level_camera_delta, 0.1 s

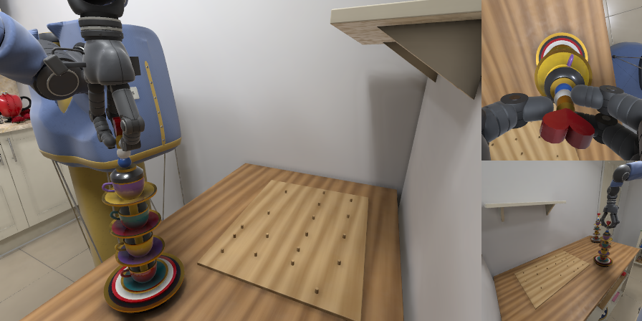R -216 137 453, 0 100 1, -68 -1 73, 15, tips 0 -20 159, 15 18 160, -15 18 160. Base. Camera 475, 0 35 94, 100 1 0

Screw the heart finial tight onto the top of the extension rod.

R502499502499451499499t500500500i500500500m500500500 B500500500
